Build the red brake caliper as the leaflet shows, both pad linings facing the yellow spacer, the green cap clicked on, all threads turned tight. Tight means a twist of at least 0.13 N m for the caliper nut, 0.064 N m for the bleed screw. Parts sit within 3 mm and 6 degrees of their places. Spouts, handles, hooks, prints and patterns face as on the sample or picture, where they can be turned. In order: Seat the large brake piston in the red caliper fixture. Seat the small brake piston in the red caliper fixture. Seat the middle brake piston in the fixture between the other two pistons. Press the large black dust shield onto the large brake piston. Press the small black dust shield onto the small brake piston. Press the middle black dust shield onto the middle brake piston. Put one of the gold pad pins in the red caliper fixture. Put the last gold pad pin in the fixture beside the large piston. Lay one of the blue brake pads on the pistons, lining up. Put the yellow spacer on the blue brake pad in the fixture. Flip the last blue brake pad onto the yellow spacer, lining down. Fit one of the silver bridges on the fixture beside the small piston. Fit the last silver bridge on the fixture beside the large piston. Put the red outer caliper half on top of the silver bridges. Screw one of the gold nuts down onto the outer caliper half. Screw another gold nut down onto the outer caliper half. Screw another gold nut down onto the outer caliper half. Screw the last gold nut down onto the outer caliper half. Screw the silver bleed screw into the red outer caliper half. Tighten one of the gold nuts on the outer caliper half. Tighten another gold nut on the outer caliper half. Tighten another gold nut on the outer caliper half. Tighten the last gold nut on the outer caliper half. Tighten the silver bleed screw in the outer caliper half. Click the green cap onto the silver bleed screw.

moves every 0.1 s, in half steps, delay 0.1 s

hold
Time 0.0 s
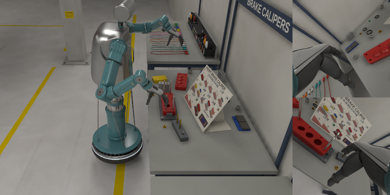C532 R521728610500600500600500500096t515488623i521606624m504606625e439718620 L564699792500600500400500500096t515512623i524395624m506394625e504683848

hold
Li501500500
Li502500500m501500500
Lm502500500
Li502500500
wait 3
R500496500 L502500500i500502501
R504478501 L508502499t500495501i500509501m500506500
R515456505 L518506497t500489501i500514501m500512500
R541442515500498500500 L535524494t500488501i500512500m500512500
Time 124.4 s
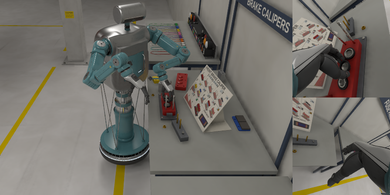C532 R494684556500600500582500443096t515488623i521606624m504606625e426681599 L542746653498600502429498570039t515483625i524429625m507428625e573695726

L502500501t500499500i500501500m500501500
Lt500501500i500499500m500499500
L500498500t500502500i500498500m500498500
L500494500t500502500i500497500m500497500
L500490500498500499500t500503500i500497500m500497500
L500486500497500498500t500501500i500496500m500497500
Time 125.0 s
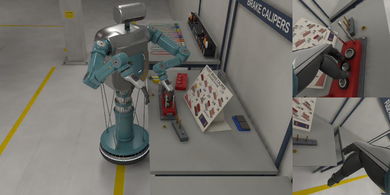C532 R494684556500600500582500443096t515488623i521606624m504606625e426681599 L542745653499600501429498570044t515485625i524426626m507425626e573695726

L500486500t500499500
L500490500498500499500t500498500
Lt500498500
hold
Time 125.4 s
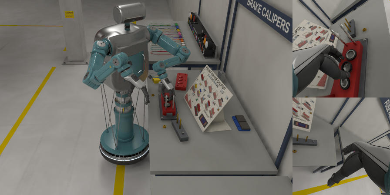C532 R494684556500600500582500443096t515488623i521606624m504606625e426681599 L542743653500600500429500571045t515484625i524423626m507423626e574694726

hold
L499500502t500494500i500506500m500506500
L499500504
L499502504t500494500
Lt500494500i500506500m500505500
Lt500497499i500502499m500502499
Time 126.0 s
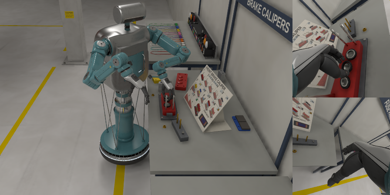C532 R494684556500600500582500443096t515488623i521606624m504606625e426681599 L542743654500600500429500570035t515478625i524429626m507429626e574694726

Lt501492498i500504499m500504499
L499508502t500497500i500501500m500501500
L499514502t500494499i500503500m500503500
L500520503t500491498i499505499m500504499
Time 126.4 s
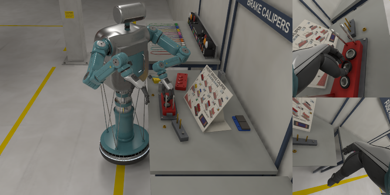C532 R494684556500600500582500443096t515488623i521606624m504606625e426681599 L541744654500600500429500571024t516472624i524433625m507432625e573695726

L500522503t500502500i500500501m500500501
L500528503i500498501m500499501
L503532502t499504501
L502522501m500497501
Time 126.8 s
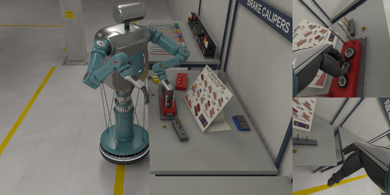C532 R493684556500600500582500443096t515488623i521606624m504606625e426681599 L541747654500600499429500570022t515472624i523435625m506435624e573696727

Lm500496502
Lt500502501i501496501m500495503
Li501495501m500494503
Li501494501m500493503
